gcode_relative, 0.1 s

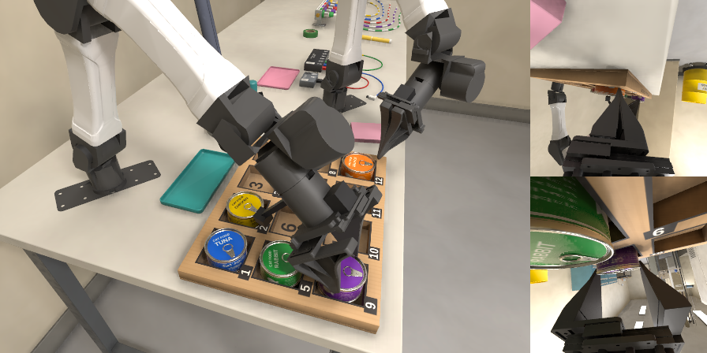R 488 -61 46, 68 33 -65, -44 90 0, 65. L 316 205 36, 12 -79 -61, 99 15 0, 0. Camera 664 -295 447, -65 40 -64, 53 85 -1

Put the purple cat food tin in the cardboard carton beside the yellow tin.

T1 G91 G1 X-3.3 Y-1.0 Z11.9 A-0.1 B0.2 C0.1 S54.7
